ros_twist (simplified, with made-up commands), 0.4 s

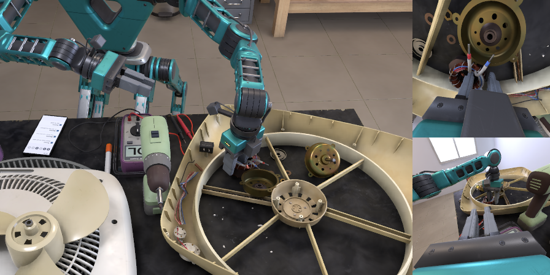R 476 230 177, 7 96 -26, 100 -7 0, 16. L 550 461 34, -7 -9 -99, 78 -63 0, 33. Camera 1368 483 869, -73 -9 -68, -15 99 4

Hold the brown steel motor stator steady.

right_twist: {linear: {x: 0.000, y: 0.000, z: 0.000}, angular: {x: 0.00, y: 0.00, z: 0.00}}
right_gripper: {position: 0.016}
left_twist: {linear: {x: 0.000, y: 0.000, z: -0.010}, angular: {x: 0.00, y: 0.00, z: 0.00}}
left_gripper: {position: 0.000}
